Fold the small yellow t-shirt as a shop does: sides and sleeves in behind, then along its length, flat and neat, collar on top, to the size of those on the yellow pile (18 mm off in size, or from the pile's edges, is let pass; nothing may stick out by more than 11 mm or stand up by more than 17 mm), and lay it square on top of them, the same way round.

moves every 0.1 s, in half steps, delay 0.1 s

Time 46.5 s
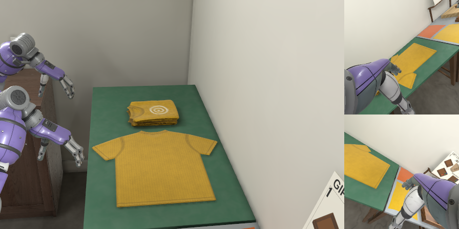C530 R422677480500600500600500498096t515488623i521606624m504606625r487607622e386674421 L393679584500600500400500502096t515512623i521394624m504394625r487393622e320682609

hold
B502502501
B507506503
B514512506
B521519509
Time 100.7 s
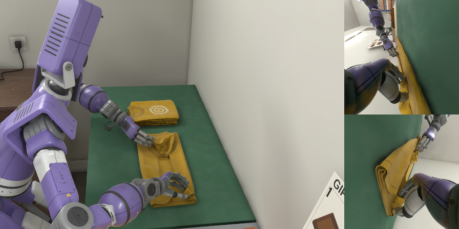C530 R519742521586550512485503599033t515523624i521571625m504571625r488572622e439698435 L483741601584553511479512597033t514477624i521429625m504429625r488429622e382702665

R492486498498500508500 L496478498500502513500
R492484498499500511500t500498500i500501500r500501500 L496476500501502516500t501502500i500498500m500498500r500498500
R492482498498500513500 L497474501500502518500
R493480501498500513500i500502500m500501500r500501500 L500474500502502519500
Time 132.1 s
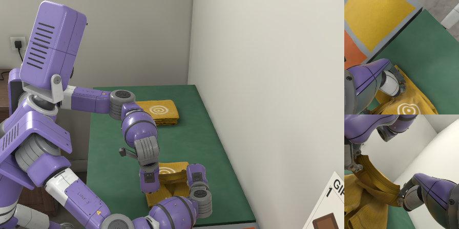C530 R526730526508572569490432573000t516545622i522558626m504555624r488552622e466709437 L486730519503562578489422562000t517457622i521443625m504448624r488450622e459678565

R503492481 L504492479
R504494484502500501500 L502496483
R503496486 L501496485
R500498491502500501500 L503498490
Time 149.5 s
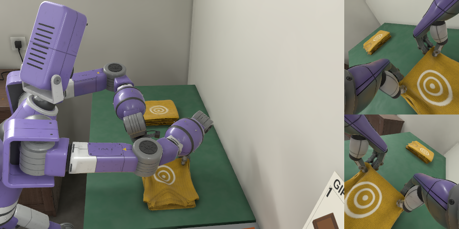C530 R519734557498598478468520592003t517541623i520559626m504558626r487553622e485682490 L483734554504598478481480404004t518460623i522441625m504442625r487447622e447668606

R494468495505502503500 L493468496505502503500
R492466494506504501500 L492466498506504501500e503464490
R491468491506506501500 L490468497506506501500e502450487
R489470490506506501500 L488468496506506501500
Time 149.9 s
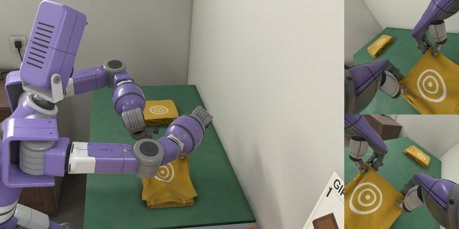C530 R517727557497598482469516594002t517541623i520559626m504558626r487552621e486680485 L482727553503598483479484404004t518460622i522441625m504442625r487447622e448662604

R488470492506506501500 L487470498506506501500e496446491
R488472489506508501500 L487472500506506501500e494446490
R488474489504508500500 L487472500504508500500e492458494
R486478488504508502500t501520491 L485476499504508502500e492470498
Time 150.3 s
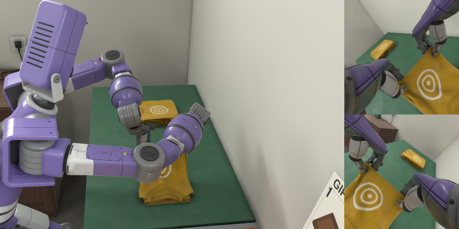C530 R515721555496599486473512595002t517541623i520559626m504558626r487552621e487679478 L480721553503599487475488404004t518460622i522441625m504442625r487447622e448651602

R487474491504508502500 L487476500504508500500i498516494e492464494
R487480491504508502500 L486480502504508500500e491468495
R487482491504506500500 L487482500504508502500t500481492m500507497
R488484492504506500500 L487484500504506502500
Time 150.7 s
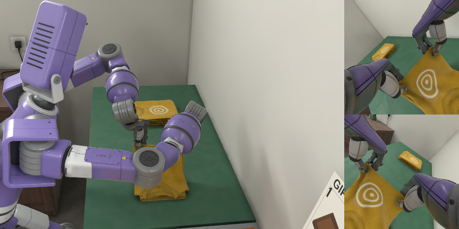C530 R512716553495599490479509597002t517541623i520559626m504558626r487552621e487678472 L477716553502599490469491405003t518460622i521441625m504442625r487447622e446645601

R488486492502506501500 L488486501502506501500
R489490495502506501500 L490488502503506499500
R495494497
hold
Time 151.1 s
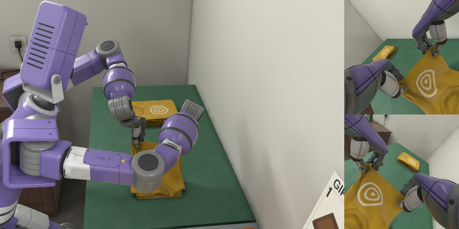C530 R509713551494600492483507598002t517541623i520559626m504558626r487552621e487678467 L474713553501600491465492407003t518459623i521440626m504442625r487447622e445642602

hold
L500500500
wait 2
R500498500
R500492500e498502504 L500492500e500506504
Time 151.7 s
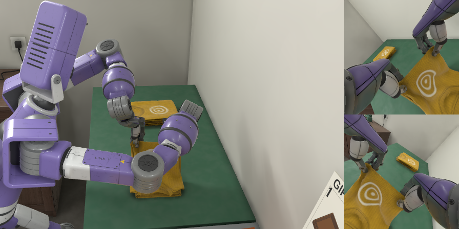C530 R509713551494600492484506598002t517541623i520559626m504558626r487552621e487678467 L474713553501600492464493407003t518459623i521440626m504442625r487447622e445642602

R500478500e496504507 L500480500e502510510
R500466500e494500512 L500466500e501508512
R502452501501502498500e493490514 L500454500e499500511
R500452500e493482514 L500454500e499492506
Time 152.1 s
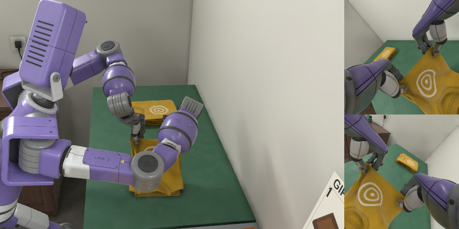C530 R509710551494600493484506598002t517541623i520559626m504558626r487552621e486678468 L474710553501600492464493407003t518459623i521440626m504442625r487447622e445643603

R500458500e492476512 L500458500e498486504
R500460500e492470512 L500460500r500501500e496480503
R500456500e492466512 L500456500501500498500e496478503
R500452500e492464512 L500452500e495476502
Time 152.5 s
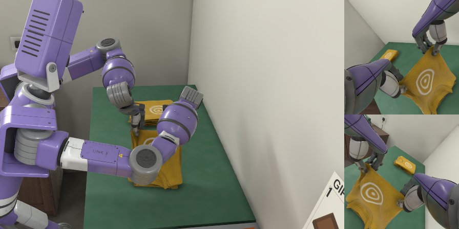C530 R509699551495600493484506599002t517541623i520559626m504558626r487552621e485673471 L474699553501600492464493407003t518459623i521440626m504442625r487447622e444641604

R500458500499500497500e490466511 L498458499e495476502
R500456500e490462511 L500458500e493476501
R500454500e488460510 L500456500e493476501
R500456500e487460512 L500456500e491476500
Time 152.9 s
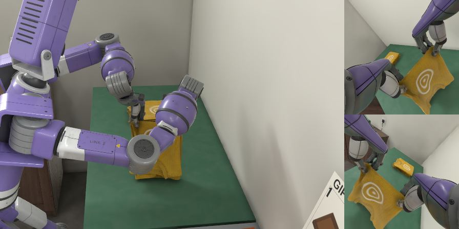C530 R509689551496600493484506599002t517541623i520559626m504558626r487552621e482666473 L474689553502600493464494407003t518459623i521440626m504442625r487448622e443635604

R500458500e485460512 L497458501e489474499
R500458500e484458514 L498456499e487468498
R500466500499500502500e481462515 L500464500e486468497
R500482500e478472516 L500480500499500502500e486474497
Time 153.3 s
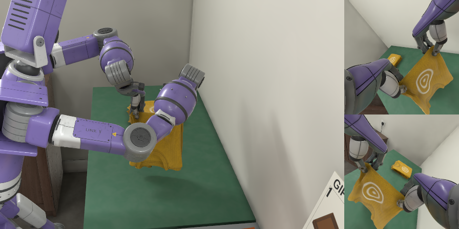C530 R509679551496600493485506599002t517541623i520559626m504558626r487552621e479657475 L474680553502600492464494407003t518459623i521440626m504442625r487448622e441629604

R502498501499500502500e485492512 L500496500
R500504500e494504508 L500504500
hold
hold
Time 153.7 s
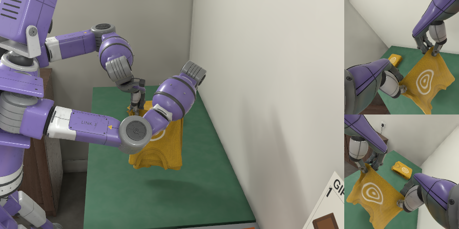C530 R509678551494600492484507599002t517541623i520559626m504558626r487552621e476655478 L474678553501600492464493407003t518459623i521440626m504442625r487448622e440627603

hold
hold
R502498501
hold
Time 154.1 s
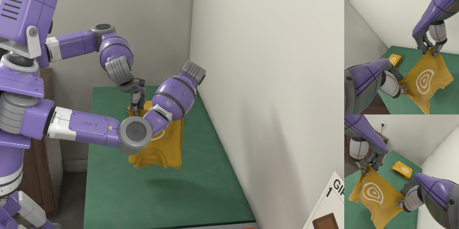C530 R509678551495600492484507599002t517541623i520559626m504558626r487552621e476654478 L474678553501600492464493407003t518459623i521440626m504442625r487448622e440627603

hold
hold
hold
hold
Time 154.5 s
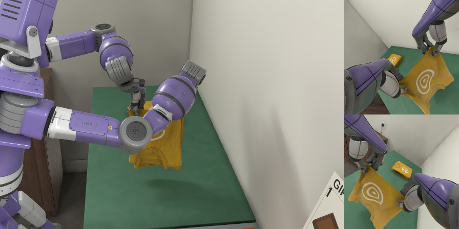C530 R509678551495600492484507599002t517541623i520559626m504558626r487552621e476654478 L474678553501600492464493407003t518459623i521440626m504442625r487448622e440626603

hold
hold
hold
hold
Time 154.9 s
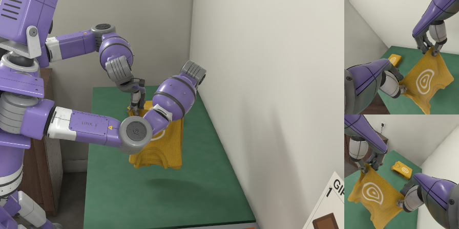C530 R509678551495600492484507599002t517541623i520559626m504558626r487552621e476654478 L474678553501600492464493407003t518459623i521440626m504442625r487448622e440626603

hold
R496500498502504501500 L494498504499506502500
R491500495502510501500 L489498508499510502500e487484516
R488500494500514500500 L486498513500514500500e483476520
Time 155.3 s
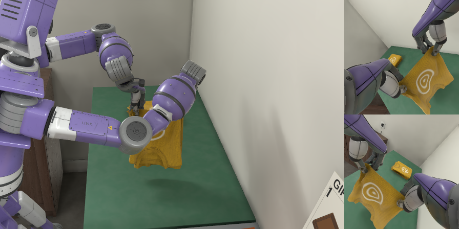C530 R509678551494600493485506599002t517541623i520559626m504558626r487552621e476655478 L474678553501600492463493407003t518459623i521440626m504442625r487448622e439626604

R485498495501516498500 L488498514500516500500e482476522
R485500495500518500500 L487500516500516500500e481482524
R485498495500518500500 L486498518500518500500e477482527
R480496494500520500500r500499500 L485498517500520500500e473472527
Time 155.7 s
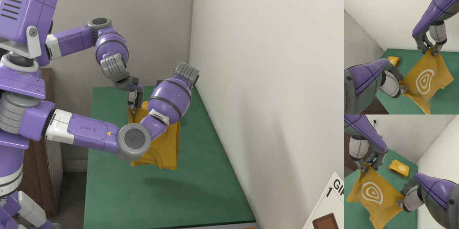C530 R506678550494600494497506600002t517541623i520559626m504558626r487552621e476658473 L471678556500600492453493412003t518459623i521440626m504442625r487448622e436622608

R479500492500520500500 L485500517500520500500e471468526
R478500491500522500500 L486498518500522500500e468466527
R476502490500524500500 L486500520500524500500e467480530
R473500491500526500500 L486498520500526500500
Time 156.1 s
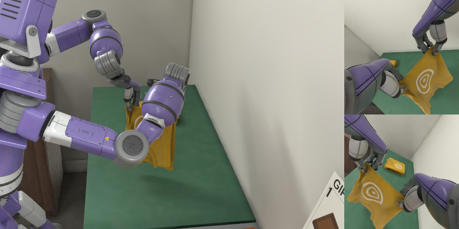C530 R502678548493600495512506599002t516541623i520559626m504558626r487552622e474661468 L468678560499600492440493420003t518459623i521440626m504442625r487448622e430616614

R473496491500526500500 L486498520500526500500
R471502492499526502500 L485502521499526502500
R471500492500526500500 L486500520500526500500
R469500491500528500500 L488498519500528500500
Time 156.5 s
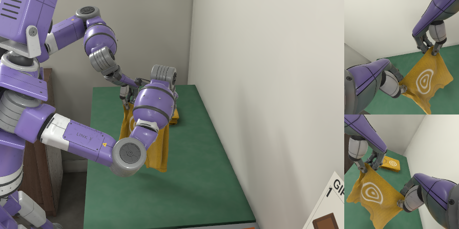C530 R496678547492600496530506595002t516541623i520559626m504558626r487552622e473664464 L465678564497600492426492433003t518459623i521440626m504443625r487448622e422616621

R468500488500530500500 L488500519500530500500
R467500490499528502500 L488500519500528500500
R464500491499528502500 L488500519500528500500
R464500491499528502500 L491498518497528501500
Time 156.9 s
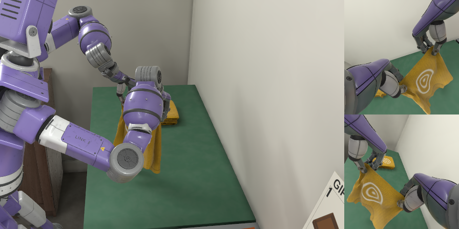C530 R489678545491600498549506587002t516541623i520559626m504558626r487552622e471666461 L462678568496600493414493450003t519459623i521440626m504443625r487448622e413618628

R464500491499530502500 L492500516497530501500
R466500492499528502500 L493500514499528502500
R467500494497528501500 L494500512499528502500t499481492
R467500494496526503500e507490508 L496498512498526504500
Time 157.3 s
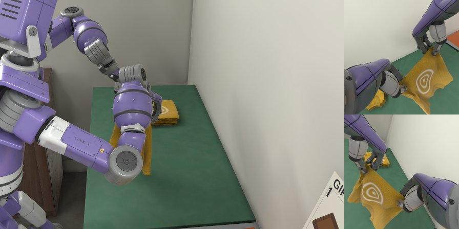C530 R481678543490600500566507575002t515541623i520559626m504558626r487552622e470668461 L460678571493600494405492469002t519459623i521440626m504443624r487448622e404620633

R467498494498526504500e513478502 L495500511496526503500m500506498
R470498493498524504500e513472500 L495500509497524501500
R471500494498524504500e513472505 L495500509499524502500t499481491i500517494
R473500495498522504500e512472506 L498500508498522504500t499480491m501506497
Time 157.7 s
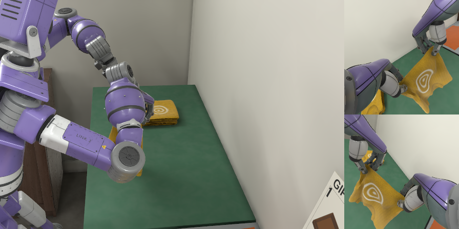C530 R475678542489599501578509562002t515541623i520559626m504558626r487552622e472665462 L459678573491599493402490486002t520459623i521440626m504443625r487448622e397622637

R474500498498520504500e512472508 L498500508498520504500r500501500
R476498499498518504500e510476512 L497498505499518502500i498517493m501507497
R477500497498518504500e507482513 L498500504499518502500m500507497
R479500496498516504500e507486513 L498500504498516504500
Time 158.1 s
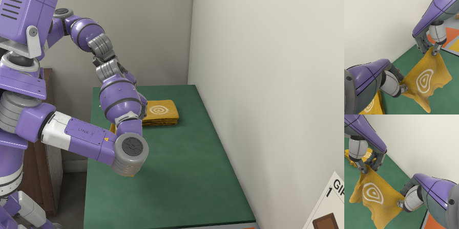C530 R469678541487599502586511549002t515541623i520559626m504558626r487552622e475659463 L459677575488599494401488502002t521459623i522441626m504444625r487448622e393623638

R483500498499514502500e505486512 L499500502499514502500
R489500499
hold
Ri500484494
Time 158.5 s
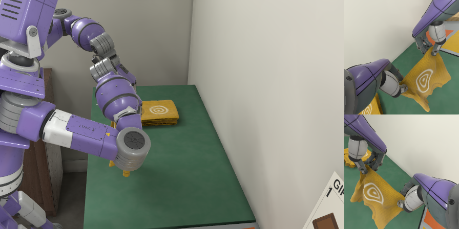C530 R465678541485599503591513539002t515541623i520559626m504558626r487552622e476657465 L458677575486599495402487513002t520459623i521441626m504445625r487449622e391623638

Li499518494
hold
Rt503521491 Lt498479491
Li499518493r500501500
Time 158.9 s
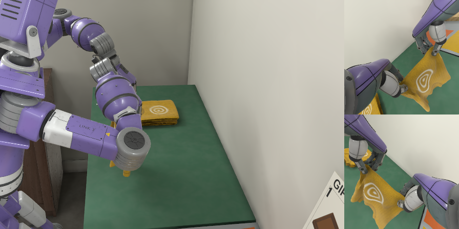C530 R465678541485599502591513539002t515541623i521559626m504558626r487552622e476657465 L458678575486599495402487513002t520460623i521441626m504445625r487449622e391623638

Lt498478490m500507497 B501503500
B501506500
Rm501490496 B502510500
B502513500
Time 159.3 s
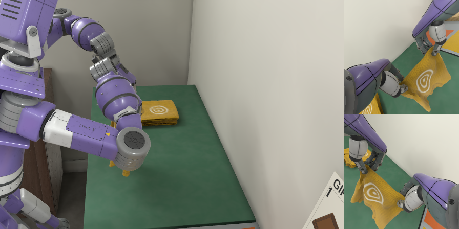C530 R465678542485599503591513539002t515541623i521559626m504558626r487552622e476657466 L458678576486599495402487513002t521460623i522442626m503445625r487450622e391623639

B503517499
Ri499484494 Lt498477490 B504520499
B505523499
B505525500
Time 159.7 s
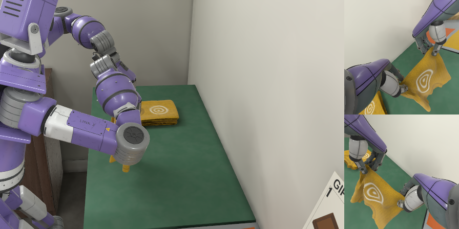C530 R464678548485599503591513539002t515541623i521558626m504558626r487552622e475657473 L458677583486599495402487513002t521460623i522442626m503445625r487450622e391623646

Rr500498500 Li498518493m501507497r500501500 B505527500
Ri499484493 B505529499
B506532499
B506534499
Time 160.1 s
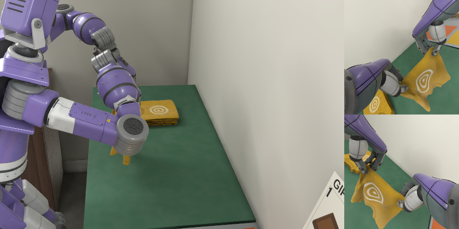C530 R463678558485599503591513539002t515541623i521558626m504558626r487552622e473657484 L457678593486599495402487513001t520460624i521441626m503445625r487450622e390623658

L501500503 B507536499
B507537499
B507538499
B507540499
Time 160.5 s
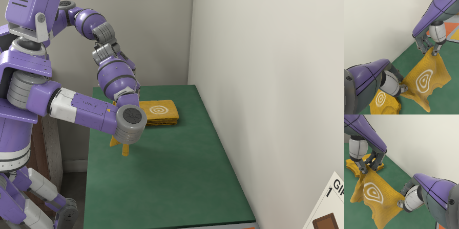C530 R462678575485599503591513539002t515541623i520558626m504558626r487551622e472657499 L455678609486599495402487513001t520460624i521441626m504445625r487451622e388623673

B508541499
B508540500
B508540499
B507540499
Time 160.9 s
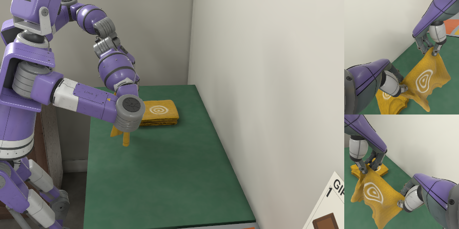C530 R460678592485599503591513538002t515541623i520558626m504558626r487551622e470657516 L453678627486599495402487513001t520460624i521441626m504445625r487451622e387623690

B508541499
B507539499
B507537499
B507536499
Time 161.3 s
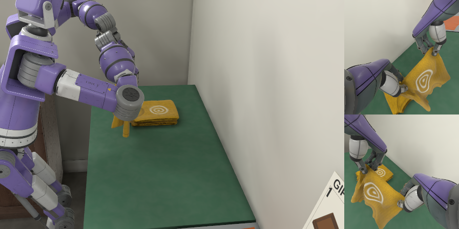C530 R458678607485599503591513538002t515541623i520558626m504558626r487551622e468657533 L452677642486599495402487514001t520460624i521441626m504445625r487451622e385623707

B507534499
B506534499
B506531500
B505529500
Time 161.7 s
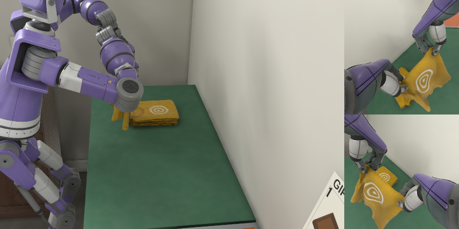C530 R457678623485599503592513538002t515541623i520558626m504558626r487551622e466657547 L451678658486599495402487514001t520460624i521441626m504445625r487451622e384623722

B505527499
B504524499
B504521500
B504517500
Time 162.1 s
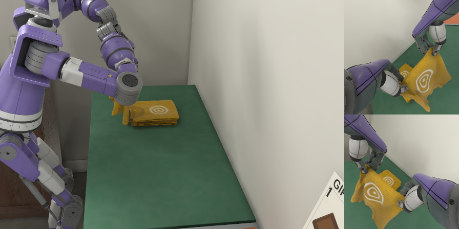C530 R455678635485599503592513538002t515541623i520558626m504558626r487551622e465657559 L449678670486599495402487514001t520460624i521441626m504445625r487451622e383623733

B503514499
B502511499
B501508500
B501505500
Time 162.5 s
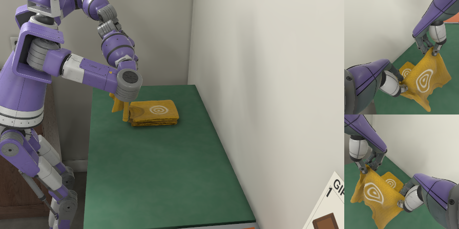C530 R455678641485599503592513538002t515541623i520558626m504558626r487551622e464657565 L449678675486599495402487514001t520460624i521441626m504445625r487451622e383623740

hold
hold
hold
hold
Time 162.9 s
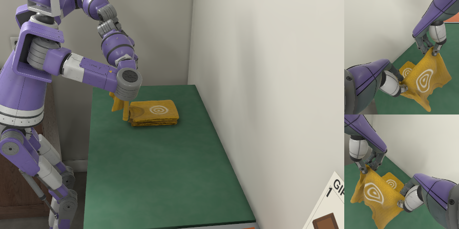C530 R455678642485599503592513538002t515541623i520558626m504558626r487551622e464657567 L449678677486599495402487514001t520460624i521441626m504445625r487451622e383623741

hold
hold
hold
hold
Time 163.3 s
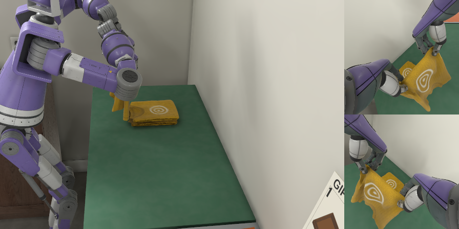C530 R455678642485599503592513538002t515541623i520558626m504558626r487551622e464657567 L449678677486599495402487514001t520460624i521441626m504445625r487451622e383623741

R498506504 L500506504
R498510508e504492502 L500512509
R499514511e504486502 L501516512
R502516510501500498500e503486499 L501516512501500498500
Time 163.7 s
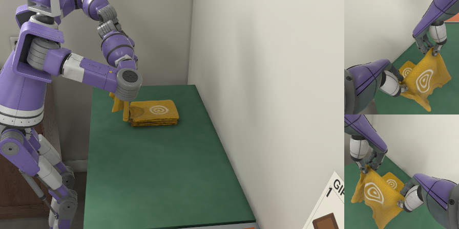C530 R455679643485599503592513538002t515541623i520558626m504558626r487551622e464657567 L449678678486599496402487514001t520460624i521441626m504445625r487451622e382624741

R502518510e503492499 L503518511
R504520509501500498500e503492499 L502522510
R505520507e501492498 L504522509
R506522505e500494496 L505522507
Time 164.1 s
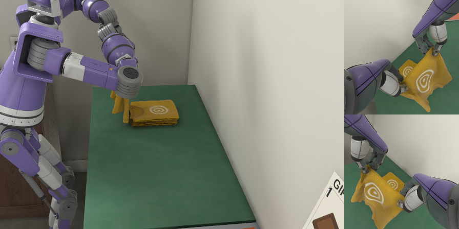C530 R455683645486599503592512538002t515541623i520558626m504558626r487551622e465654567 L449683680487599496402487514001t520460624i521441626m504445625r487451622e381626742

R507524504 L509524505
R512524504 L512526504
R514524503 L513524505
R519522503 L516520504
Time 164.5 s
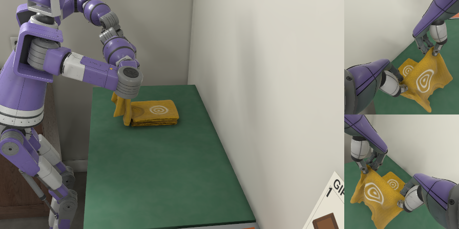C530 R456687646486599503592512538002t515541623i520558626m504558626r487551622e465655566 L451687681487599496402487514001t520460624i521441626m504445625r487451622e382628742

R523516503 L522516505
R529514506 L529516506
R530514507 L532514507
R530516507 L530514507501500498500
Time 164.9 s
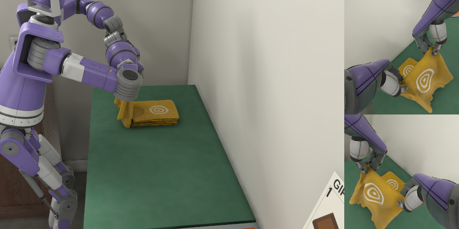C530 R462692647486599503592512538002t515541623i520558626m504558626r487551622e464656564 L456692682486599496402487514001t520460624i521441626m504445625r487451622e385629741

R531518505 L530516507
R531518505 L530520507
R531520505 L530520507
R531520505 L530522507500500500500e522500491
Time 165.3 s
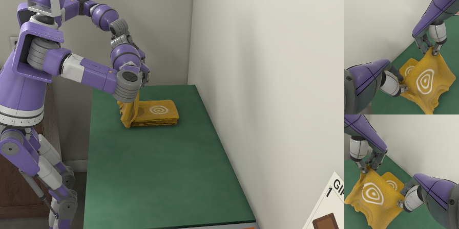C530 R468695649486599503592512538002t515541623i520558626m504558626r487551622e464658564 L462695683487599496402488514001t520460624i521441626m504445625r487451622e390631739

R529520506 L530522507
R529522506 L530520507500500500500
R529524506499500502500 L529524506499500502500
R531524505 L530524507499500502500
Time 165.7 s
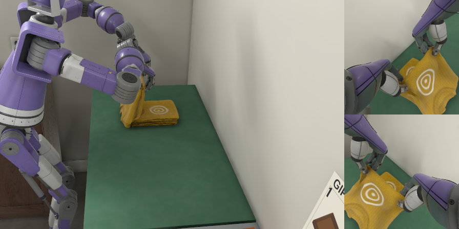C530 R474700650486599503592512538002t515541623i520558626m504558626r487551622e463659564 L469700685486599496402487514001t520460624i521441626m504445625r487451622e395632737

R529524504499502502500 L529524506
R529524506 L529524506501500503500
R529526506501500503500 L529526506
R529526506 L528526507
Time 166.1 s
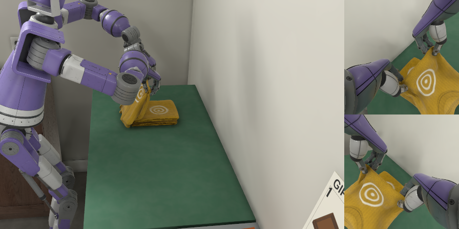C530 R481705651484599502592514537002t515541623i520558626m504558626r487551622e463661565 L475705686485599496402485515001t520460624i521441626m504445625r487451622e400634735

R527526505 L527524505500500500500
R527524505500500500500 L527526505499500502500
R527524505499500502500 L526526506
R527526505 L526526506
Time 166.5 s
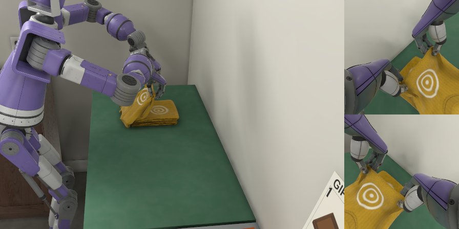C530 R486710652483599502591515538002t515541623i520558626m504558626r487551622e462662566 L480710687484599496402484515001t520460624i521441626m504445625r487451622e405637732

R525526504499500502500 L526524506499498502500
R525526504 L525524504
R525524504501502503500 L524524506501500503500
R522522505 L522524505e523506482
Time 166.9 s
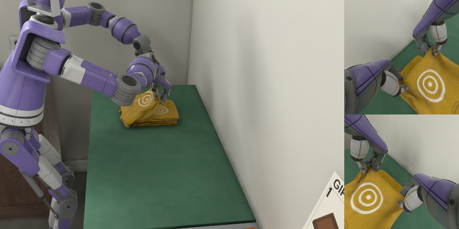C530 R492716653481598501591517538002t515541623i520558626m504558626r487551622e462664569 L486716688482598495403483514001t520460624i521441626m504445625r487451622e409640729

R522520505499500502500 L522522505499500502500
R521522502499500502500 L522522505499500502500
R521522504499500502500 L522522505501500503500
R521520504499500502500 L520520506501500503500
